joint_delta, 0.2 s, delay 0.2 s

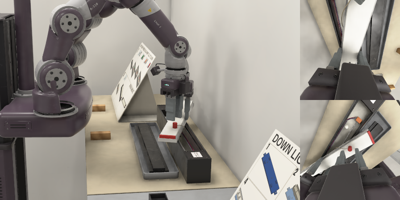R joints -14 15 23 100 0 42 51, 423 -103 995, -1 0 -100, -61 -79 1, 32. L joints -22 28 21 90 0 41 -83, 451 31 956, -1 0 -100, -97 26 1, 49. Torso joints 721. Base. Camera 266 -1568 1430, 5 97 -25, 100 -5 1

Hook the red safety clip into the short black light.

R502511510500501480502502 L500500500500500501500490 B500500500
